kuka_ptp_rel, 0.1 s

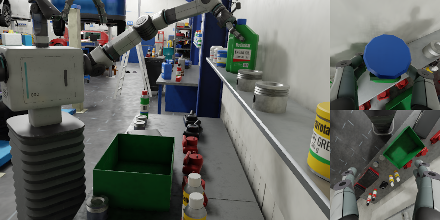R joints 155 0 -109 58 154 -110 -31, 417 29 712, 0 0 -100, 0 100 0, 126, tips 0 -75 146, 12 74 147, -12 74 147. L joints -34 140 22 39 -44 58 -94, 709 600 665, 72 21 -66, 28 -96 -1, 49, tips 0 33 145, 12 -33 146, -12 -33 146. Torso joints 420. Camera 1402 -441 676, -72 64 -27, 65 76 5

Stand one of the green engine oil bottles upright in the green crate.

R: PTP_REL {A1 -0.03, A2 -0.06, A3 0.01, A4 -0.08, A5 -0.01, A6 -0.02, A7 0.00}
L: PTP_REL {A1 4.31, A2 -1.53, A3 -0.31, A4 5.54, A5 -1.46, A6 -0.32, A7 0.74}
L: GRIP(33.8)
